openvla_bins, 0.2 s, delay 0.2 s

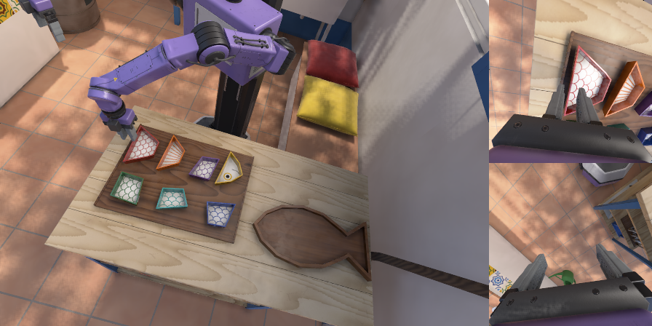R -688 -472 902, -19 50 85, 76 62 -20, 94. L -416 -99 915, -5 53 85, 99 16 -4, 26. Base. Camera 879, 19 -50 -85

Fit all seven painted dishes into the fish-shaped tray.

128 128 128 128 128 128 255 128 133 136 129 127 128 70 128 128 128
